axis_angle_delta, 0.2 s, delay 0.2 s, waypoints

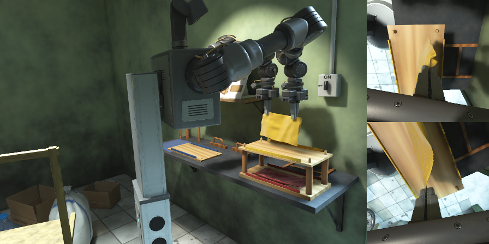R 552 -57 1134, 0 0 -100, 99 11 0, 2. L 533 116 1135, 0 0 -100, 99 10 0, 2. Base. Camera -271 -1018 1368, 29 94 -19, 95 -31 -6

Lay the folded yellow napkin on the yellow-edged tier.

right position: 4.2 -0.8 -0.4; rotation: 0.01 0.03 1.00 11.1; gripper: 0.2
left position: 0.8 -0.9 -0.3; rotation: 0.02 0.00 1.00 11.2; gripper: 0.4
base: 0.0 0.0 -0.1
